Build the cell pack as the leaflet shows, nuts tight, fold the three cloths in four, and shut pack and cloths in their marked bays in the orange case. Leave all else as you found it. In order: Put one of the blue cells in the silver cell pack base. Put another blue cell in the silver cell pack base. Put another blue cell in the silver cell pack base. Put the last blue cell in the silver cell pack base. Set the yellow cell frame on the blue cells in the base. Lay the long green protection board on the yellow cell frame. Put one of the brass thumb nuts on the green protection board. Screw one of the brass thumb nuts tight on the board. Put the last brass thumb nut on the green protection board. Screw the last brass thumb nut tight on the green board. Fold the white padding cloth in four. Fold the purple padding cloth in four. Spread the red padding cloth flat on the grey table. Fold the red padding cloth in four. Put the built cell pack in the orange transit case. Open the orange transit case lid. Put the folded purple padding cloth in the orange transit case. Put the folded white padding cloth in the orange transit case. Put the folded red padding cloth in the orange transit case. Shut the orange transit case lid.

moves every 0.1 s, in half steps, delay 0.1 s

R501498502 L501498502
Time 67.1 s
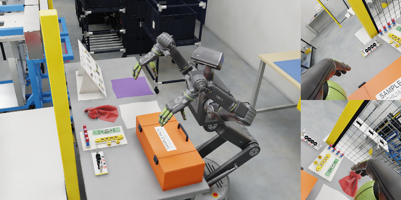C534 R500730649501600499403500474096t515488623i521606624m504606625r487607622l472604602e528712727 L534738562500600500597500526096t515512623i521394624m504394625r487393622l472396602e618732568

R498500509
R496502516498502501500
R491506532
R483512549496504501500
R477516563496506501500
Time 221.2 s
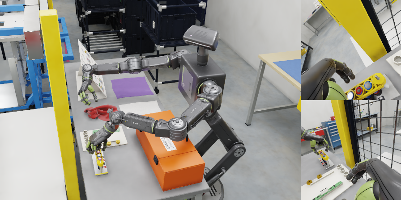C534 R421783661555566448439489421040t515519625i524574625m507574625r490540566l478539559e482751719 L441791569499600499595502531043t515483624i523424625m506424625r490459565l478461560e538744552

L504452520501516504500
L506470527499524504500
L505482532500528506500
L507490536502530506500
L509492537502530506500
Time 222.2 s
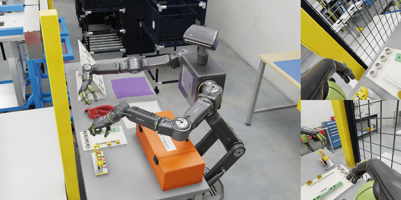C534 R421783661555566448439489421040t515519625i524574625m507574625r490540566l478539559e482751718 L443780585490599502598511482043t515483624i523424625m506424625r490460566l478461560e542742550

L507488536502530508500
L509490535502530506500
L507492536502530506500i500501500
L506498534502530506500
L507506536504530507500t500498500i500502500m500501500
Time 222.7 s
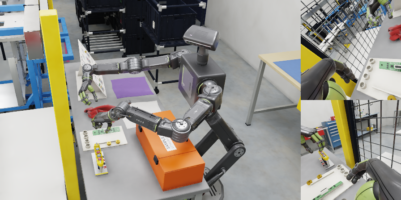C534 R421783661555566448439489421040t515519625i524574625m507574625r490540566l478539559e482751719 L444778595485599508588517455043t515483624i523424625m506424625r490460566l478461560e541744550

L505514536506530506500t500496500
L505520536508528506500t500499500e489520512
L505524536508528506500t500498500i500502500m500501500
L505526536508530506500t500500501i500501500
L505524538508530506500t500498500i500501500
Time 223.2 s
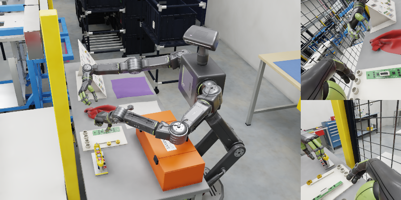C534 R421783661555566448439489421040t515519625i524574625m507574625r490540566l478539559e482752719 L445784605483597518571524434039t515480624i523427625m506425625r490460566l478461560e539750552

L505526536506528506500t500499500i500501500
L505526536506528506500t500497500i500502500m500501500
L505526536508530506500t500499500i500501500
L505524536508530506500t500498500i500501500
L505526536508530506500t500499500i500501500
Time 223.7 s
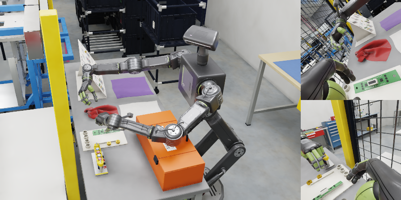C534 R421783661555566448439489421040t515519625i524574625m507574625r490540566l478539559e482752719 L445791615485594530547533419035t515478624i523428625m506427625r490460566l478461560e535759559

L505526536506528505500t500498500
L504524534506526505500t500499500
L504518528506522505500t500498500i500501500
L503510518503514503500t500494499i500503500m500503500r500500499l501499499
L503504510501508502500t500499500i500502500m500504500r500500501l501500500
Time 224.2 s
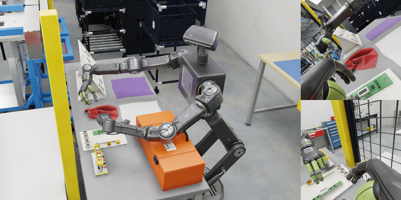C534 R421783661555566448439489421040t515519625i524574625m507574625r490540566l478539559e482752719 L446797624489592539525540412032t515476624i523430625m506427625r490460566l478461560e529765569

Lt500497500i500502500m500502500r501500500
Lt500502500i501500500m500502500r500500501
Lt500502500
Li500499500
hold
hold
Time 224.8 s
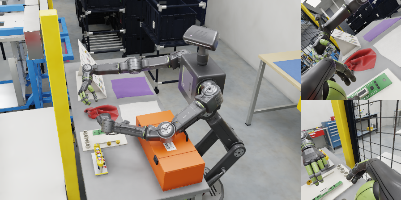C534 R421783661555566448439489422040t515519625i524574625m507574625r490540566l478539559e482752719 L446798625490592539523540411029t515475624i524431625m506431625r490460566l479461560e527765571

L502496499
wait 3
Le495486497
Le494474494
Le494472494
Le494470494
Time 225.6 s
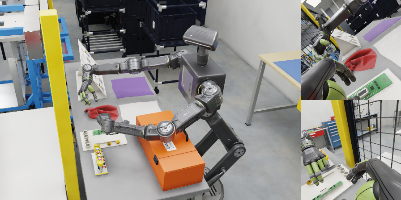C534 R421783661555566448439489422040t515519625i524574625m507574625r490540566l478539559e482752719 L446798625490592539523540411029t515475624i523431625m506431625r490460566l479461560e527762570

Le493472496
L502496499e491470498
Le492474500
hold
hold
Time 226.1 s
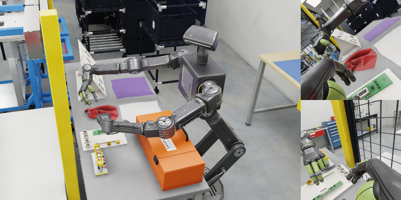C534 R421783661555566448439489421040t515519625i524574625m507574625r490540566l478539559e482752719 L446798625490592539523540411029t515475624i523431625m506431625r490460566l479461560e526754568

hold
L502500501t500498500i500501500m500501500
L503504503502498501500t500493499i500504499m500503499r500500498l500499498
L502508506t500498500i500501500m500501500r500500499l500499500
L501508504502498501500r500500501
L501508504503498503500i500499501m500500501r500500501l500500501
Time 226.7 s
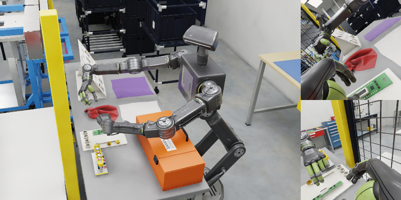C534 R421783661555566448439489421040t515519625i524574625m507574625r490540566l478539559e482752719 L446799626489591540524541412023t515471624i523433625m506433624r490460565l479461559e526755568

L503508503
L504508505502498501500t500501500
L502508506502498501500i500501500
L502508506502498501500
L502506506
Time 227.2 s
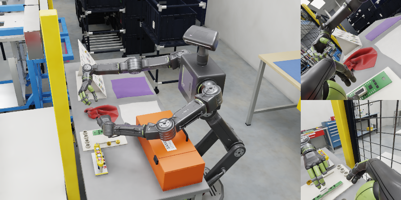C534 R421783661555566448439489421040t515519625i524574625m507574625r490540566l478539559e482752719 L445802627487590542525544414025t515473624i524433626m506433625r490460566l479460560e527758568

L502508506
L501508504i500501500
L501508504t500496499i500503499m500502499r500500499l500500499
L502508506t500499501i500501500m500501500r500499500l500501500
L502508506t500500501r500500501
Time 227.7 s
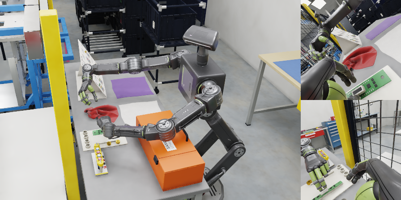C534 R421783661555566448439489422040t515519625i524574625m507574625r490540566l478539559e482752719 L445805628486589543525545414024t515473624i524434626m506433625r490460566l479460559e526760569

L502508506i500499500r500500501
L502508506
L501508504t500499500
L501506504
L501504504
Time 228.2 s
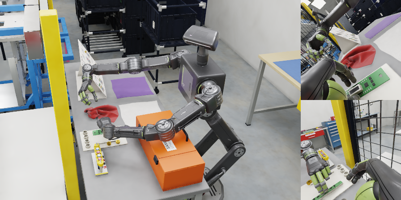C534 R421783661555566448439489421040t515519625i524574625m507574625r490540566l478539559e482752719 L445808629486589543525545414023t515473625i524434625m506434625r490460566l478461560e526761571

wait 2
Li500501500m500501500
hold
L502498501t500498500i500502500m500502500
Lt500495499i500501500r500500499
Lt500499500i500501500
L502498501
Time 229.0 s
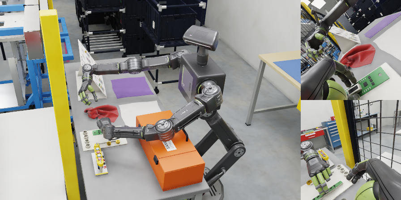C534 R421783661555566448439489421040t515519625i524574625m507574625r490540566l478539559e482752719 L444809630486589543525545414019t515470625i524436625m506436625r490460566l478461560e526762572

Lt500501500
hold
hold
Lt500495500i500505500m500505500
hold
Lt500495500i500505500m500505500
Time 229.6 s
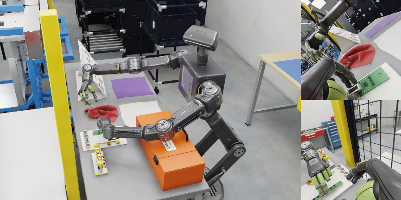C534 R421783661555566448439489421040t515519625i524574625m507574625r490540566l478539559e482752719 L444809630486589543525545414014t515468625i524438625m506438625r490460566l478461560e526762572

Lt500499500i500505500m500505500
Lt500496499i500502500m500502499
Lt501491497i499503499m500503498r500500498l501499498
Lt501488496r500500497
Lt501488497i499504498m500505498r500500497l501499497
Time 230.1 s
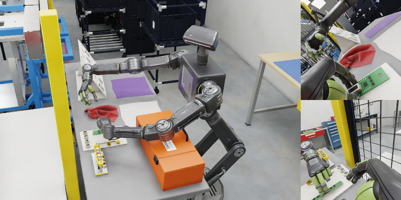C534 R421783661555566448439489421040t515519625i524574625m507574625r490540566l478539559e482752719 L444809630486589543525545414010t515466625i524441626m506441625r490460565l479461558e525762572

Lt501490497r500500497
Li499505498r500500497l501500498
Lr500500497l500500498
hold
Li500505499r500499497l500500498
L504494501
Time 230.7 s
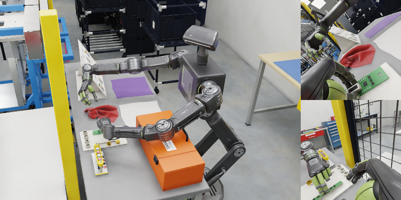C534 R421783661555566448439489421040t515519625i524574625m507574625r490540566l478539559e482752719 L444809630486589543525545414010t515466624i523441625m506441625r490460560l479460554e525762572

L504482499r500499497l500499498
L503464495
L503446491
L506440486500498500500r499499499l500499499
L506444479497490497500
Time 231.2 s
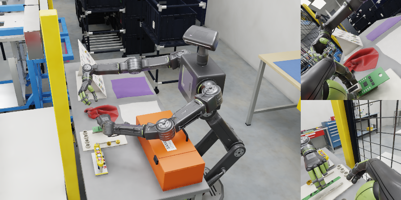C534 R421783661555566448439489421040t515519625i524574625m507574625r490540566l478539559e482752719 L445800629486590542525545414010t515466624i524441626m506441625r490459557l478459552e526759569

L506452473492484494500
L508458470490480495500
L507464469489478493500
L507464467487478491500
L507464467488478493500
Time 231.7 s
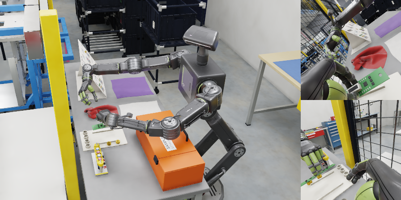C534 R421783661555566448439489421040t515519625i524574625m507574625r490540566l478539559e482752719 L446789620485594532542535417010t515466624i524441626m506441625r490458556l478458552e531749560

L507464467488476493500e516446478
Re498494494 L507466467487476491500e512442486
L507468467489476493500
L503472468492476494500
L500486466494476494500
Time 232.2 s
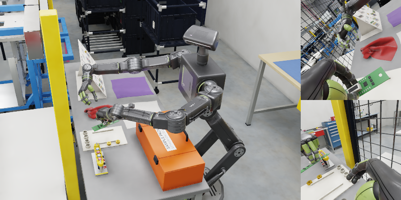C534 R421783661555566448439488421040t515519625i524574625m507574625r490540566l478539559e482751719 L447781610486597518563523426010t515466624i524441626m506441625r490458556l478458552e536734554

L498490467496474493500
L498492467498472494500
L499490469498474494500
L499492469496474495500
L499494469496472495500e505468503
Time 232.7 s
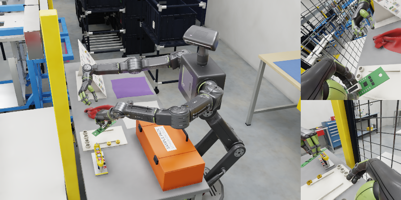C534 R421783661555566448439489421040t515519625i524574625m507574625r490540566l478539559e482751719 L446779601488599512581516443010t515466624i524441626m506441625r490458556l478458552e540727552

L499492469498474494500e504466505
L498492467498474494500e502472506
L498492467496472495500
L499494469496472495500
L499492469498474494500
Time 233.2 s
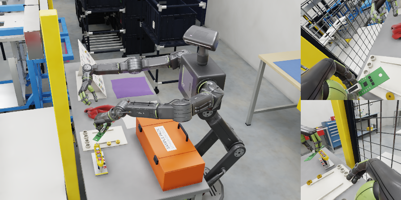C534 R421783661555566448439489422040t515519625i524574625m507574625r490540566l478539559e482752719 L445778591491599507594511466010t515466624i524441626m506441625r490458556l478458552e541718552

L499494469498474494500
L497494470496474495500
L496494468496472495500e494490508
L498492467498472494500e495500504
L498494467498474494500e493502504
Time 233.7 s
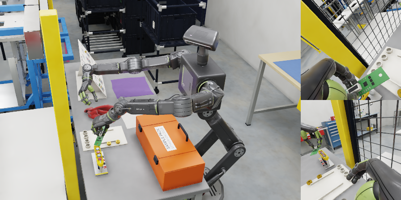C534 R421783661555566448439489422040t515519625i524574625m507574625r490540566l478539559e482751719 L444777581495600503600506492010t515466624i524441626m506441625r490458556l478458552e542713554

L498494467498474494500e491504505
L498494467496474495500e491506505
L498500467496474495500
L496510468499474496500
L495528468499476498500t502490497r500499499l500500499
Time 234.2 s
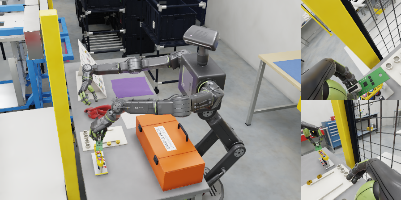C534 R421783661555566448439489421040t515519625i524574625m507574625r490540566l478539559e482751719 L443777572499600501599501517010t515466624i524441626m506441625r490458556l478458552e540714555

L494542473498482499500
L497540484e485534500
L501528496500498500500e493532496
L504512499
L502500501
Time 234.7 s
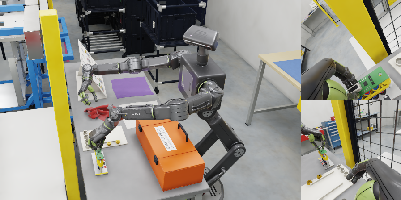C534 R421783661555566448439489421040t515519625i524574625m507574625r490540566l478539559e482751719 L441786567501600501596499528010t516466624i524441626m506441625r490457555l478458551e538719555

hold
hold
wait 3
L504500501
L504504501
L504506501502500501500
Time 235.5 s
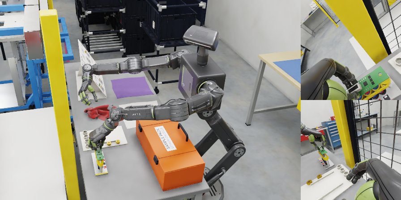C534 R421783661555566448439489422040t515519625i524574625m507574625r490540566l478539559e482751719 L442786567500600500596500528010t516466624i524441626m506441625r490457555l478458551e538720555

L504506501
L504506501502498499500
L504506501
L503504503
hold
